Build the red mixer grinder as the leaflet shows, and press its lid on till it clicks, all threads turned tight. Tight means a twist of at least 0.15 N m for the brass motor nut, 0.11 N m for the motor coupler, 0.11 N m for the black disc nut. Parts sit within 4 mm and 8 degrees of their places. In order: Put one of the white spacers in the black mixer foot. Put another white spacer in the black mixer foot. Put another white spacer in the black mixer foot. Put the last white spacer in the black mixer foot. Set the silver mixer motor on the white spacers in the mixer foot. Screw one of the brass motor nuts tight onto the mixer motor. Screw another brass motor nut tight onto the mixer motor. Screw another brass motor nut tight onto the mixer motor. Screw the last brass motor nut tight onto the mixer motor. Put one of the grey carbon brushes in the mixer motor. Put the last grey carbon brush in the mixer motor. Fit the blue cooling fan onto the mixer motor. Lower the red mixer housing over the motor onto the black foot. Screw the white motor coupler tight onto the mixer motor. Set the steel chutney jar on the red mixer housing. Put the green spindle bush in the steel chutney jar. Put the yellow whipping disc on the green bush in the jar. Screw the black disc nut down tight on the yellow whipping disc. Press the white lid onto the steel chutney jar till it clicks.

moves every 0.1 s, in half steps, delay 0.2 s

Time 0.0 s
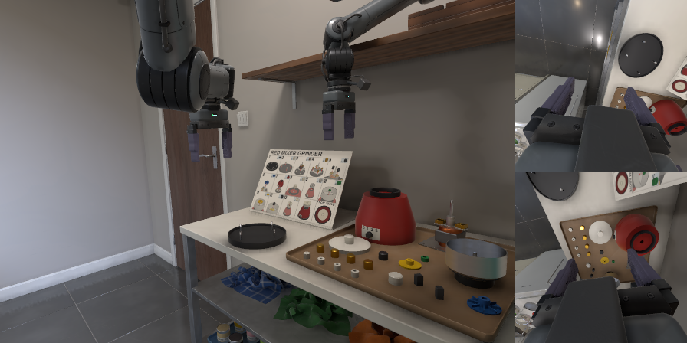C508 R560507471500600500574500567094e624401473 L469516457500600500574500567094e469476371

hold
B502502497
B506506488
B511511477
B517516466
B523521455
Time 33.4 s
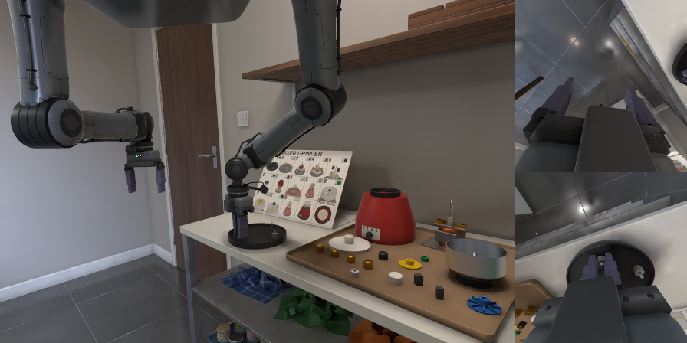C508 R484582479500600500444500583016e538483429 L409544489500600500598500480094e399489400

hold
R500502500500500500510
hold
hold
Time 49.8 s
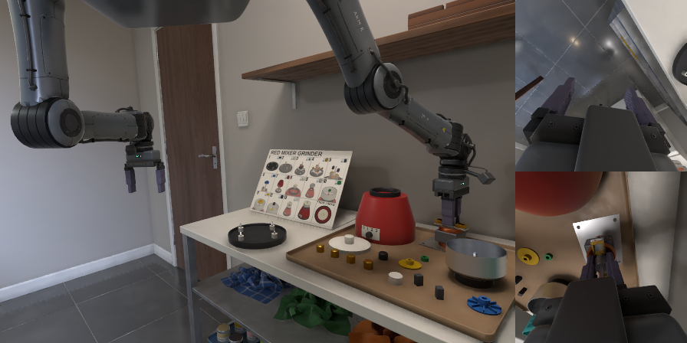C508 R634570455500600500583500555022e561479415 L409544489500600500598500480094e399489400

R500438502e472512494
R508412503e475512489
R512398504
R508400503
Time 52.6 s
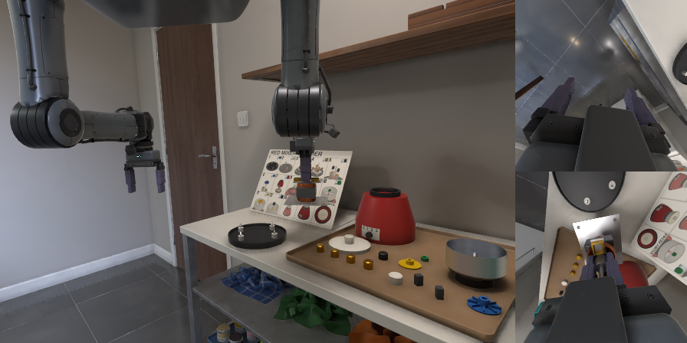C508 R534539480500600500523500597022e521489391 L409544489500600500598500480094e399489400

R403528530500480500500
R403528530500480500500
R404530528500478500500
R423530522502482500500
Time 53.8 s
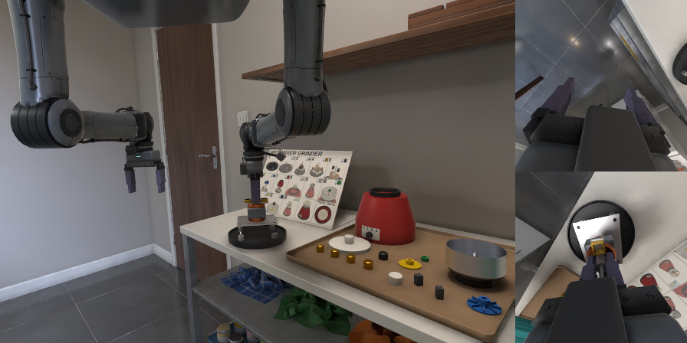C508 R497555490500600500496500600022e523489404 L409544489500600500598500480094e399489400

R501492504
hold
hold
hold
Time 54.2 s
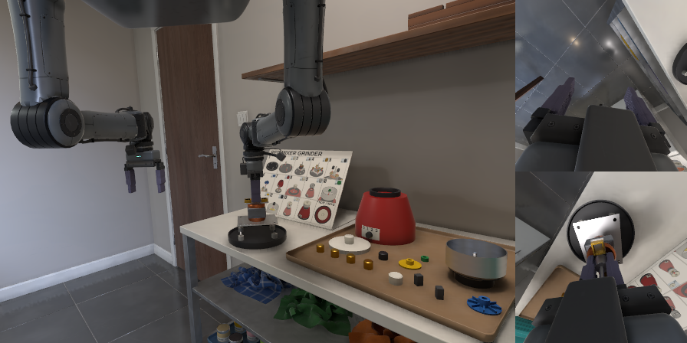C508 R497555490500600500496500600022e523489405 L409544489500600500598500480094e399489400

R498504502500498500500
R498514502
R500518502
R500518502
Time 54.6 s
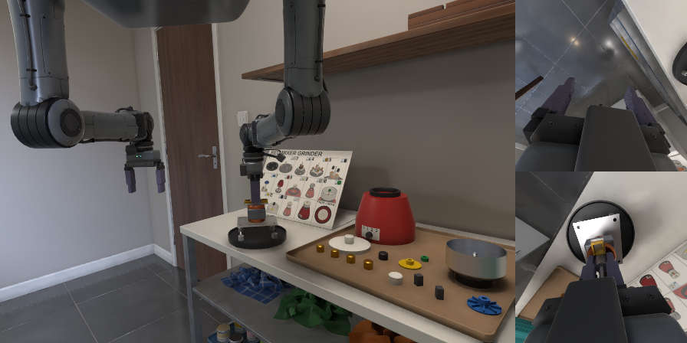C508 R497557490500600500495500600022e523489405 L409544489500600500598500480094e399489400

R500520502
R500520502
R500510502
hold
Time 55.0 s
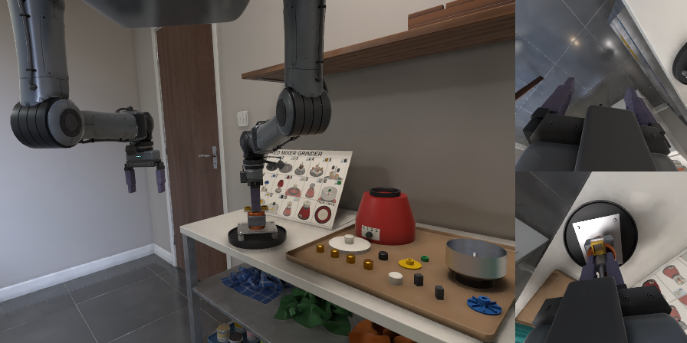C508 R497563491500600500495500600022e524489406 L409544489500600500598500480094e399489400

hold
R502502502500500500510
R502502502500500500508
hold
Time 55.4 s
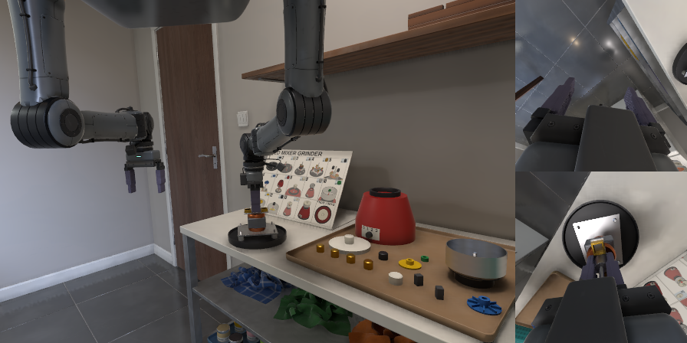C508 R496564491500600500495500600022e524489407 L409544489500600500598500480094e399489400

hold
hold
hold
hold
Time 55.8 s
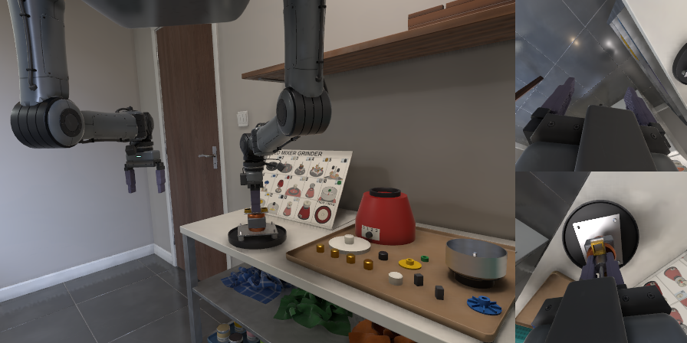C508 R496564491500600500495500600022e524489407 L409544489500600500598500480094e399489400

hold
R501502496
hold
hold
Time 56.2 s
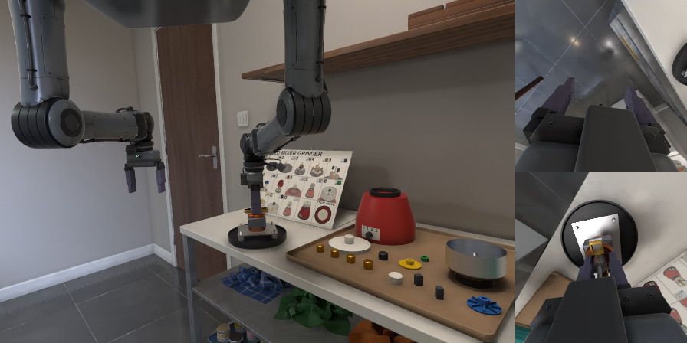C508 R497564491500600500495500600030e524489407 L409544489500600500598500480094e399489400

hold
hold
hold
R500502498
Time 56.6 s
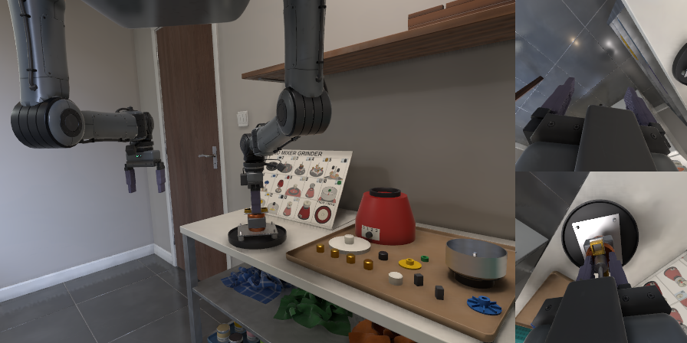C508 R497564491500600500495500600030e524489407 L409544489500600500598500480094e399489400

R499502496
R498500498
hold
hold
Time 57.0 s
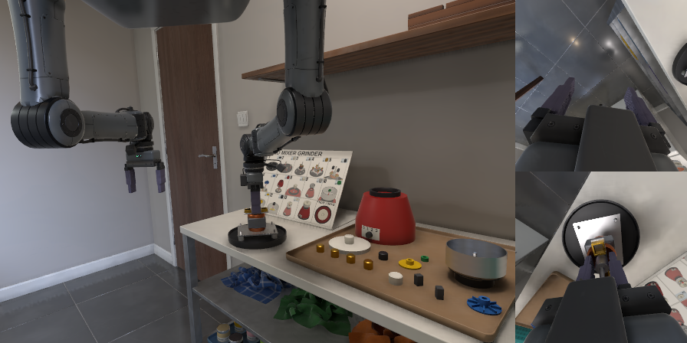C508 R496564490500600500495500600030e524489407 L409544489500600500598500480094e399489400

R500466500
R506438501500500500511
R535450507
R569478511500504498500
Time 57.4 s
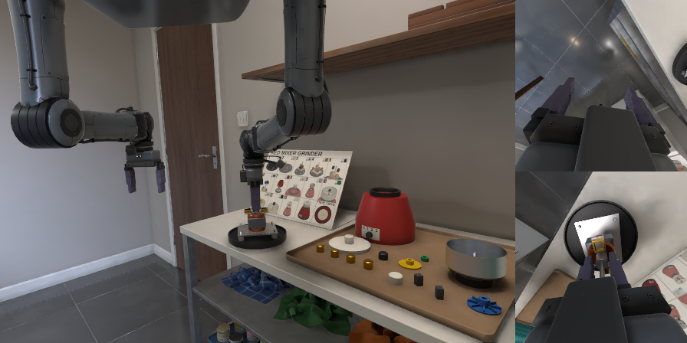C508 R497559490500600500495500600030e524489406 L409544489500600500598500480094e399489400

R591498512500506498500
R598514505500506500500
R598524490500506500500
R594530474500506500500
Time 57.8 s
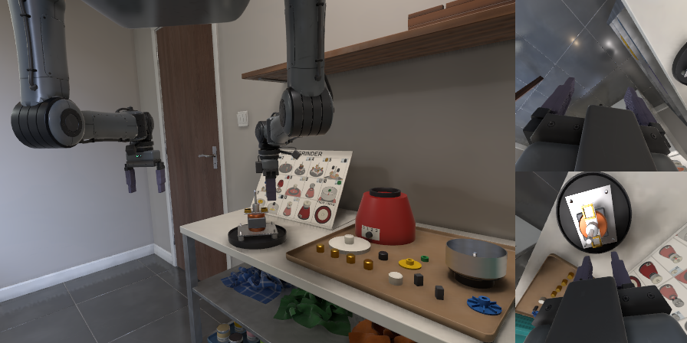C508 R512555493500600500498500600041e525489404 L409544490500600500598500480094e399489400

R584534456500506500500
R572538441500506500500e505500448
R558540427500508500500e500498437
R543540415500508500500e501494432
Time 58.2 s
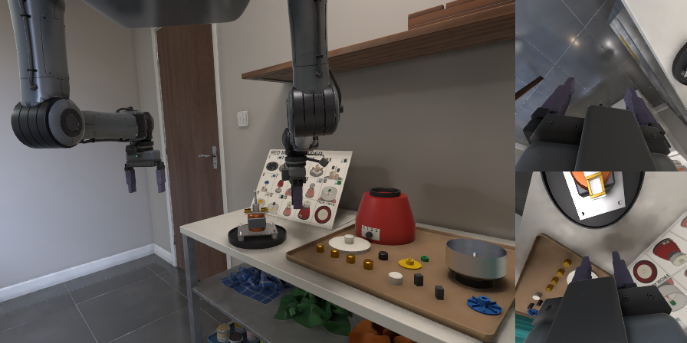C508 R532562486500600500503500600041e527490399 L409544490500600500598500480094e399489400

R532540411500506498500e501490428
R521540412500504498500e501488432
R511540429500504500500e503490448
R508536451
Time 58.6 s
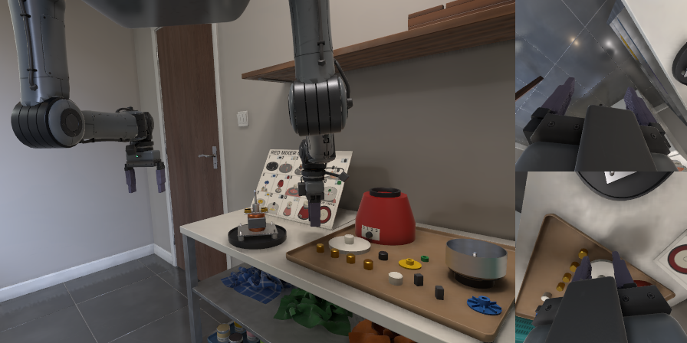C508 R541572464500600500508500600041e527488380 L409544489500600500598500480094e399489400

R503520476
R499506494
hold
hold
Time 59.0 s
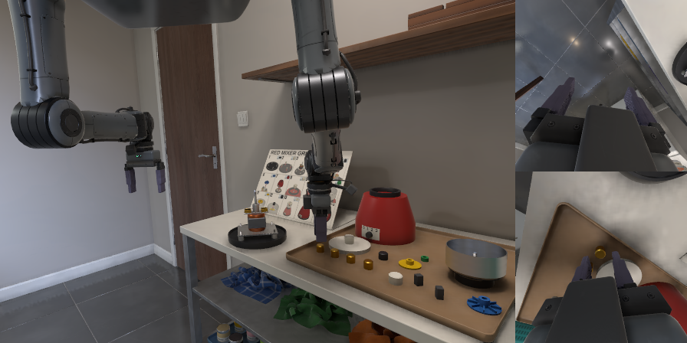C508 R542577458500600500509500600041e528487376 L409544489500600500598500480094e399489400

hold
hold
R500526498500500500496
R501548496500500500477
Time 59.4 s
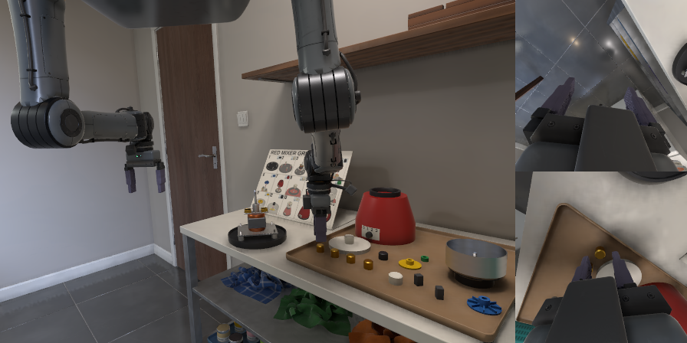C508 R542577458500600500509500600041e528487376 L409544489500600500598500480094e399489400

R501536496
hold
hold
hold
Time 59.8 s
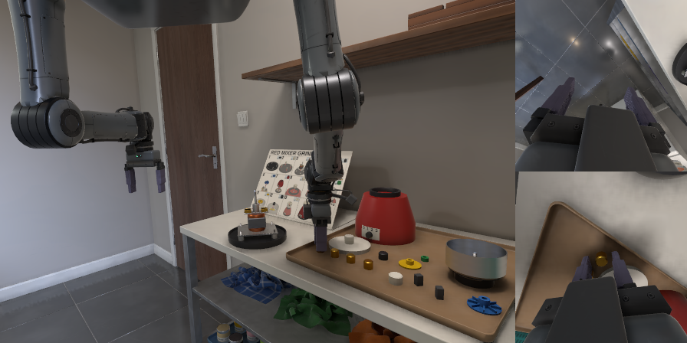C508 R542584457500600500509500600032e530487378 L409544489500600500598500480094e399490400

hold
hold
R500500500500500500494
hold
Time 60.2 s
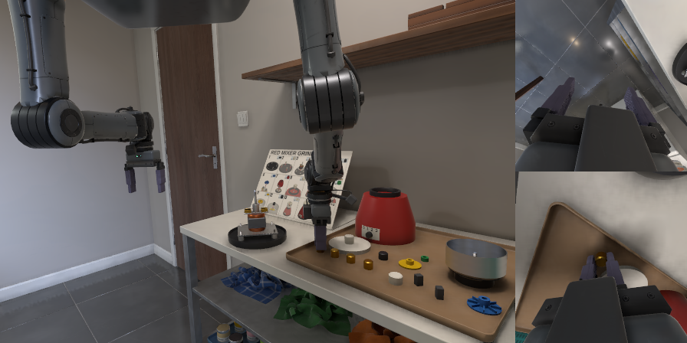C508 R542584457500600500509500600022e530487378 L409544489500600500598500480094e399489400

hold
hold
hold
hold
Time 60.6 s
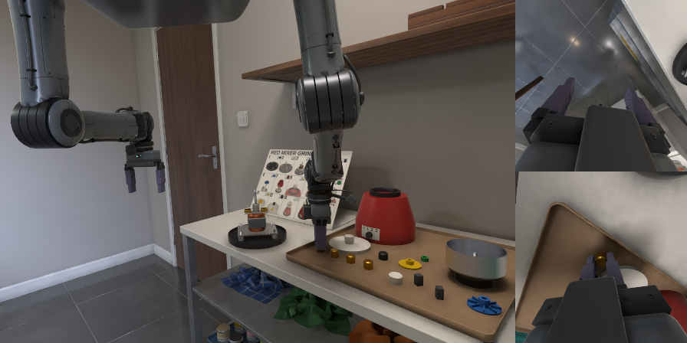C508 R542584457500600500509500600022e530487378 L409544489500600500598500480094e399489400

hold
hold
hold
R500478500
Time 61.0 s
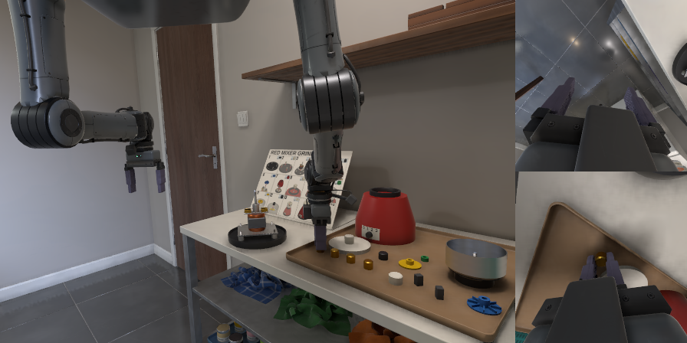C508 R542584457500600500509500600022e530487378 L409544489500600500598500480094e399489400

R498454502500496500500
R480438514500474500500
R460432529500450500500
R446430542500432500500
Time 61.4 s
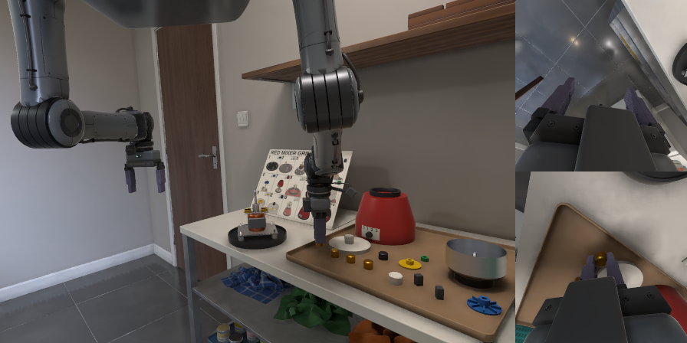C508 R541577458500600500505500600022e529487376 L409544489500600500598500480094e399489400

R438432546498420500500
R434432546498418500500
R436432546500418500500
R434434546500418502500
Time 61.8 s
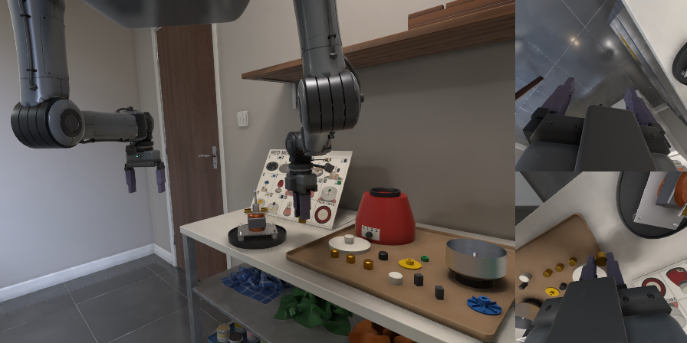C508 R529562467501600500453500588022e530487379 L409544489500600500598500480094e399489400

R433434548500418502500
R433436550500416500500e436502556
R433442550500412500500e442498559
R429458549498410500500
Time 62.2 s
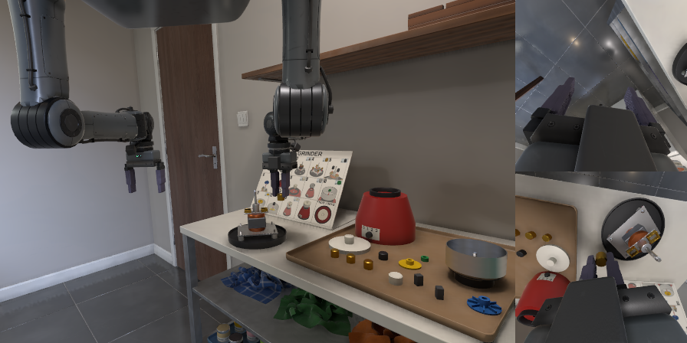C508 R513545478500600501406500535022e517489393 L409544490500600500598500480094e399490400

R427476551500408500500
R427492553500408500500
R429506551500410500500
R433536548500418502500
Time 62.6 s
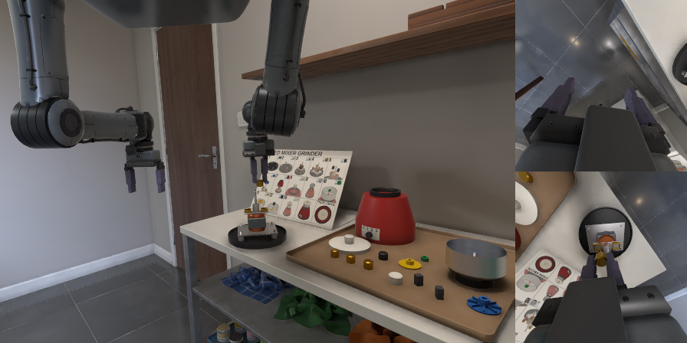C508 R499539488500600500403500475022e510488404 L409544490500600500598500480094e399489400

R442564541500428502500
R460576529500446502500
R475576519500464502500
R487570506500482502500
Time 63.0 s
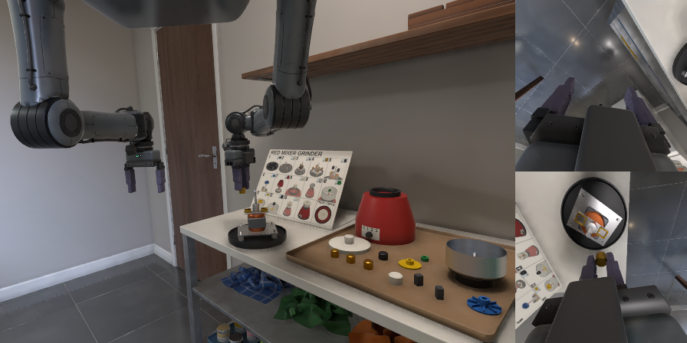C508 R485549498501600500434500425022e517486423 L409544489500600500598500480094e399489400

R496562501
R500558498e523488525
R500550500e517486526
R502530502e508490515
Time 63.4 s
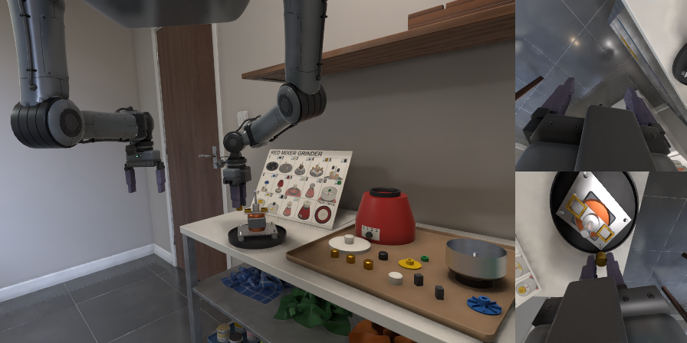C508 R482563499500600499444500417022e528481435 L409544489500600500598500480094e399489400

hold
hold
hold
R500510500
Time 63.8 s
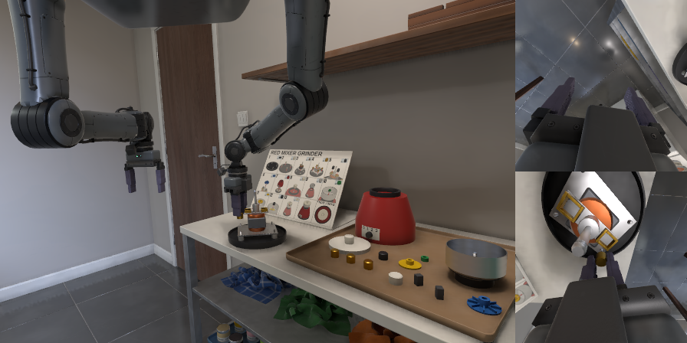C508 R483569500500600500444500417022e530479439 L409544489500600500598500480094e399489400

R498520498
R498524498
R500524500
R500522500e498492514
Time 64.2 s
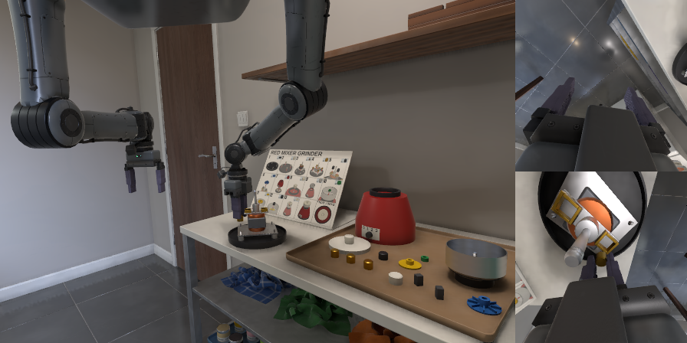C508 R482573499500600500444500417022e529479440 L409544489500600500598500480094e399489400

R500516500e500492516
R500508500
hold
hold
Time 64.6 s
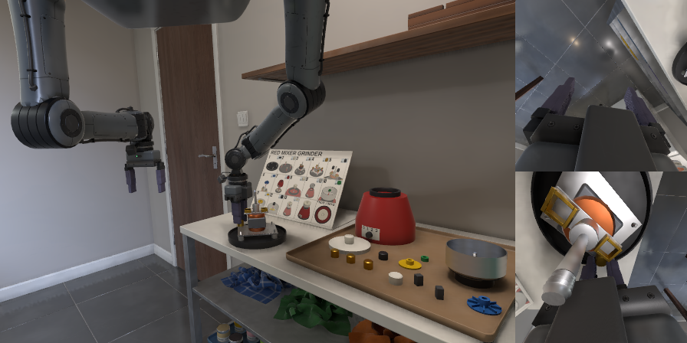C508 R483576500500600500444500417022e529478442 L409544489500600500598500480094e399490400

R500504500500514500500
R500504500500528498500
R500504500496534485500
R500504500493542473500
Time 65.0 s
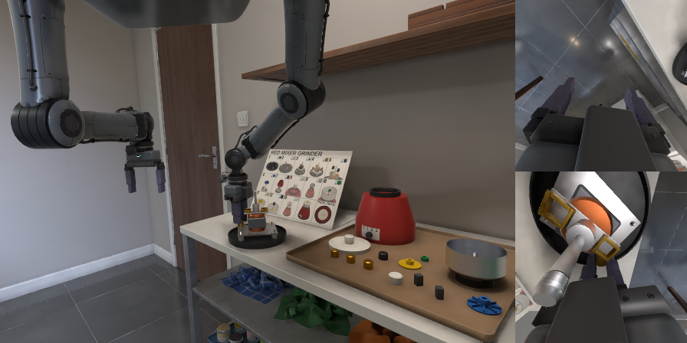C508 R483576500500600500438500421022e529478442 L409544489500600500598500480094e399490400

R500504500499570478500
R500504500509598489500
R500506500515608494500e489522458
R500506500515610492500
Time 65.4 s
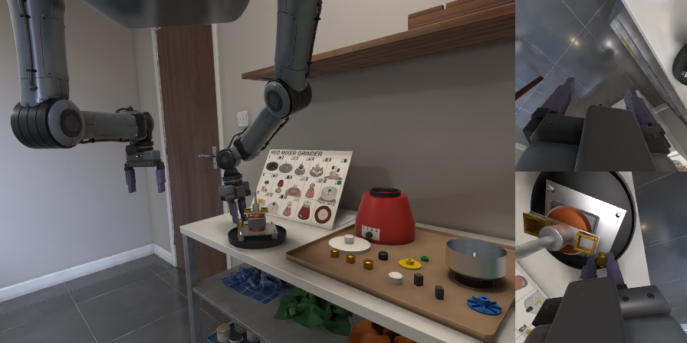C508 R483575500513599494411508455022e520477443 L409544489500600500598500480094e399490400

R500506500515612492500
R500506500515612492500
R500506500515612492500
R500506500515612494500
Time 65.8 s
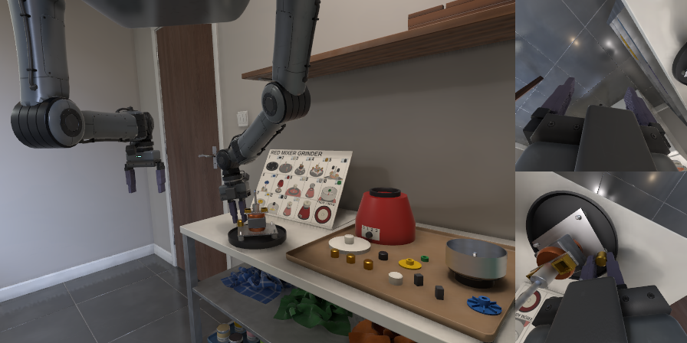C508 R483575500512599495412514545022e517482433 L409544489500600500598500480094e399489400

R500506500515612494500
R500506500515612494500
R500506500515610496500
R500506500515610496500
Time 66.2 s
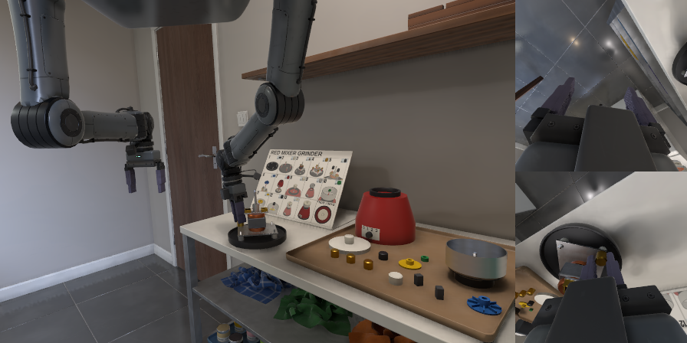C508 R483575500513599495466510593022e514483430 L409544489500600500598500480094e399489400

R500506500515612494500e482498500
R500506500515612494500e498500502
R500504500515610496500e500500500
R500506500517610494500e502500498
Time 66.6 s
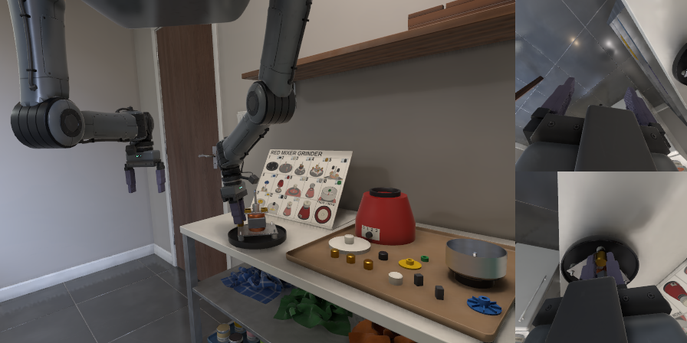C508 R483576499513599494546499589022e509482429 L409544489500600500598500480094e399490400

R500506500517612492500e500500498
R500506500515612494500e498500500
R500506500515612494500e500500500
R500506500515612492500e500500500
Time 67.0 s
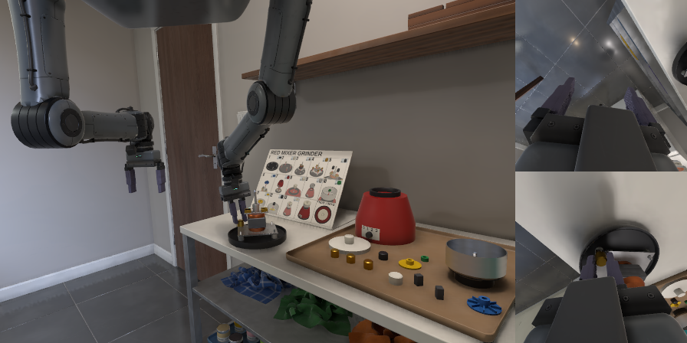C508 R483575500512599494596489525022e509482429 L409544489500600500598500480094e399489400

R500506500515610492500e500500502
R500506500515610492500e500498502
R500506500515612492500e498498502
R500506500515612494500e498500502
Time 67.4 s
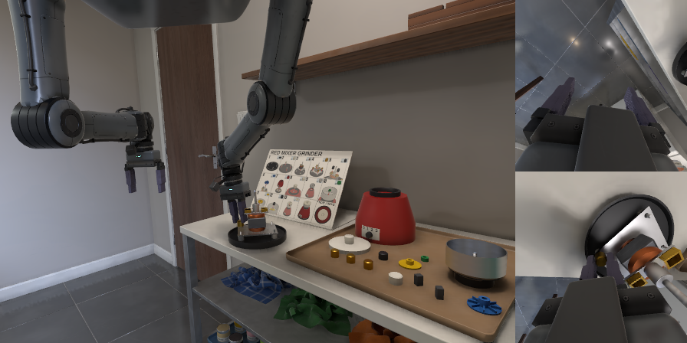C508 R483575500512599495582487445022e509483428 L409544489500600500598500480094e399490400

R500504500515610496500e500500500
R500504500515610496500e500500500
R500504500515612494500e498500500
R500502500515604494510e500500500
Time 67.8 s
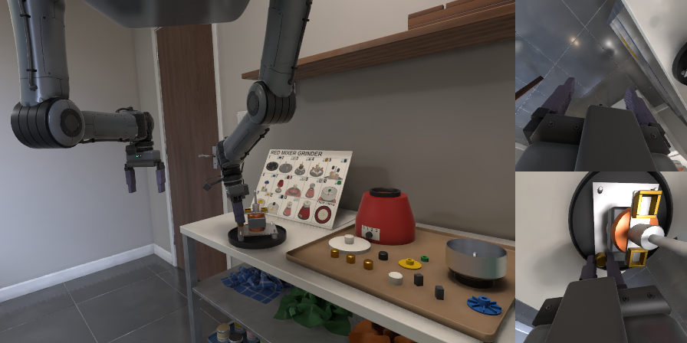C508 R483576499513599494514493401022e509483429 L409544489500600500598500480094e399490400

R500502500508564497507
R500502500504524499500
hold
hold
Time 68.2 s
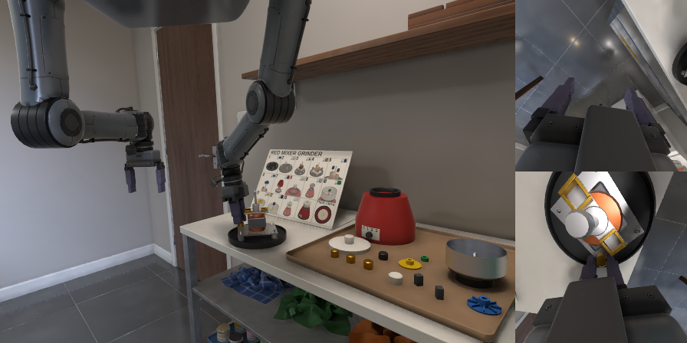C508 R483576500513599494455501411022e508482429 L409544489500600500598500480094e399489400

hold
hold
hold
R498490500
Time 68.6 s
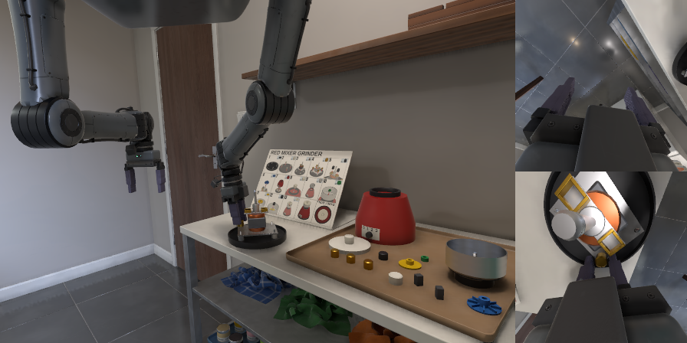C508 R483576499513599495454501411029e508482429 L409544489500600500598500480094e399489400

R496480501500498500500
R494484503498488502500
R491492505496474501500
R494498503492440503500
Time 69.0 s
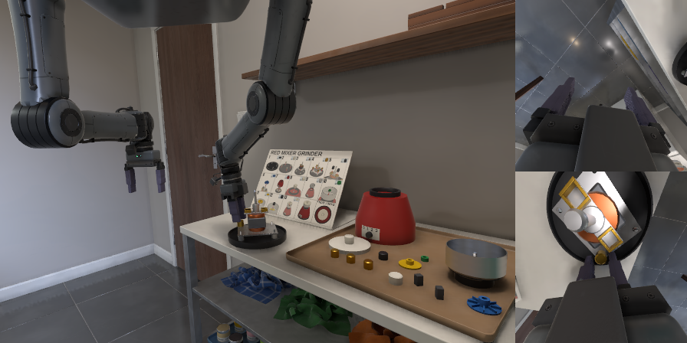C508 R482573500513599495456501410029e509483428 L409544489500600500598500480094e399489400

R496500501487406504500
R502500500485392506500
R500500500485390506500e530498516
R500500500485390506500
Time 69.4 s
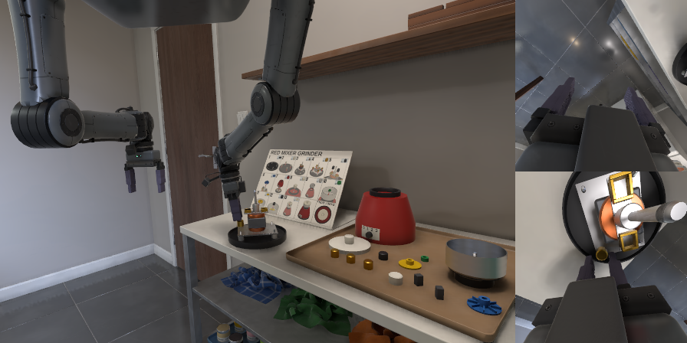C508 R481573500513599495508494401029e511483429 L409544489500600500598500480094e399489400

R500500500485390506500
R500500500485390508500
R500500500485390508500
R500500500485390506500
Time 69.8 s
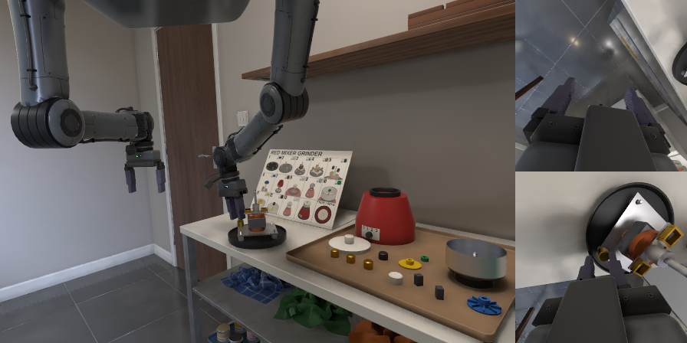C508 R481573500513599495580486442029e517482433 L409544489500600500598500480094e399489400

R500500500485390506500e508476545
R498500502485390506500
R502500502485392506500
R500500498483392506500
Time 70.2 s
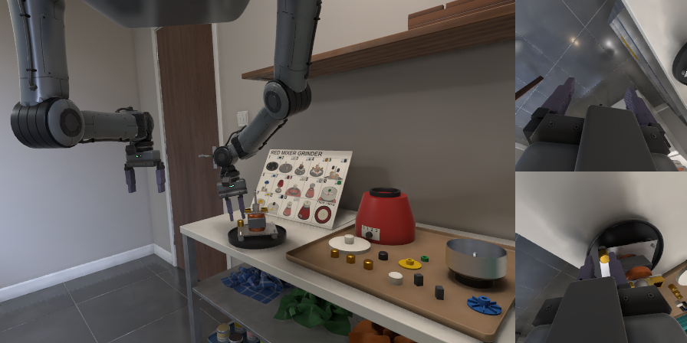C508 R481573500513599495594489534029e520476443 L409544490500600500598500480094e399489400

R500500500485390506500
R500498502485390506500
R502500500485390504500
R498500500485390506500
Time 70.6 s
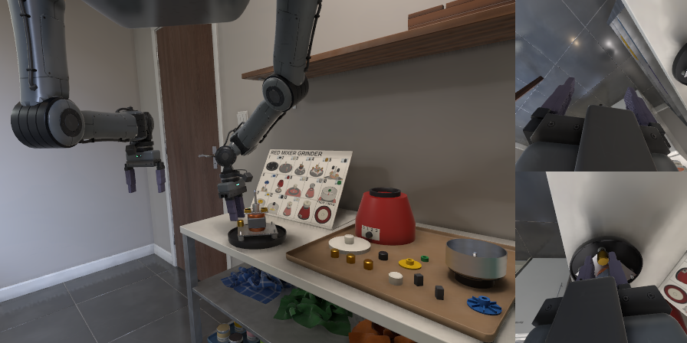C508 R481573500513599495537500593029e520471451 L409544489500600500598500480094e399489400

R498500500485390506500
R500498500485390506500
R500500500485390506500
R500500500485390506500
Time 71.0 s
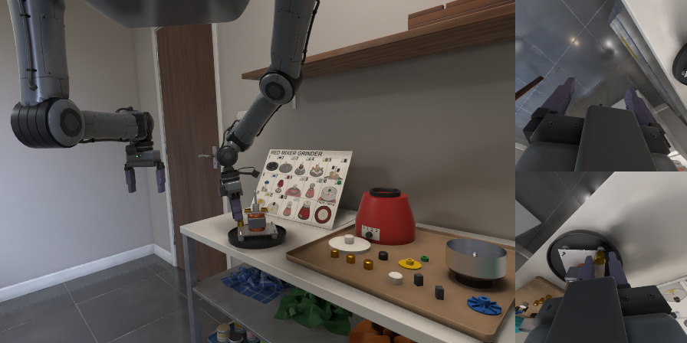C508 R481573500513599495465510593029e518467456 L409544489500600500598500480094e399489400

R498500500485390506500
R500500500485390506500
R500500500487388506500
R504498499487388506500
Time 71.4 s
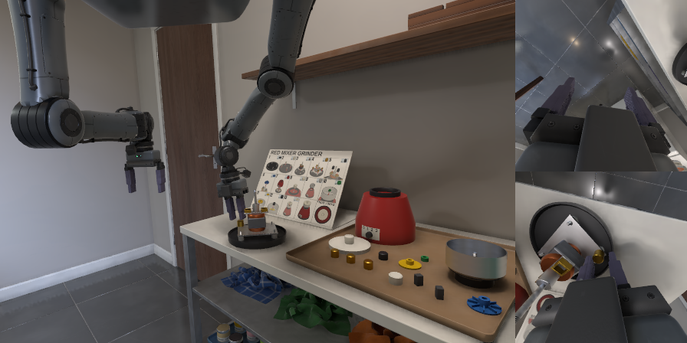C508 R481573500513599494407514535029e515462460 L409544489500600500598500480094e399489400

R511500495485398506500
R508500497492438503500
R502500498498478502500
hold
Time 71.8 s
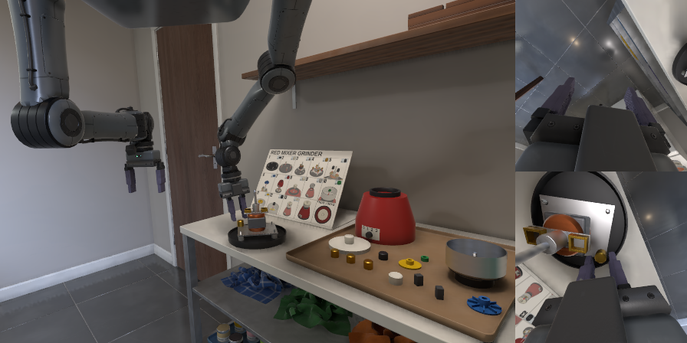C508 R482573500513599495410510458029e515459463 L409544490500600500598500480094e399489400

R500500500
hold
hold
R502512500
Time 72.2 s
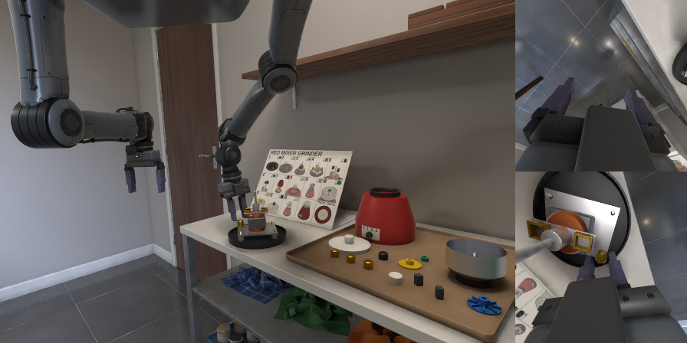C508 R482573500513599495411509454029e516459463 L409544489500600500598500480094e399489400

R504522499500500500488
R502516498
R500504500
hold
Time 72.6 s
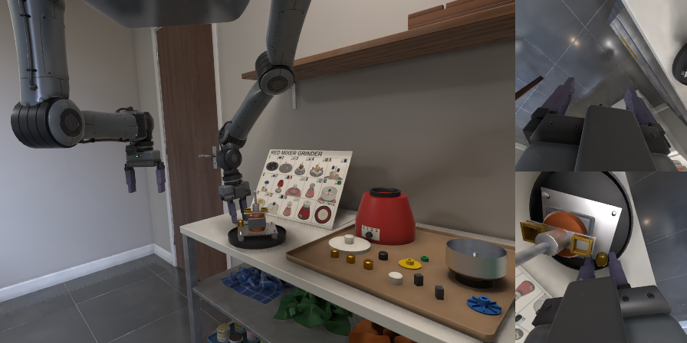C508 R483576499513599495411509454029e514460462 L409544489500600500598500480094e399489400

hold
hold
R500500500500508498500
R500500500506548497494
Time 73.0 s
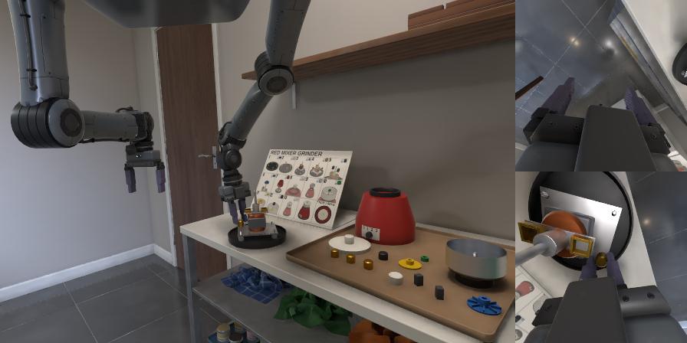C508 R483576499513599495411509454022e514460462 L409544490500600500598500480094e399489400

R500500500513590496500
R500500500515610494500
R500500500513614492500
R500500500513614492500
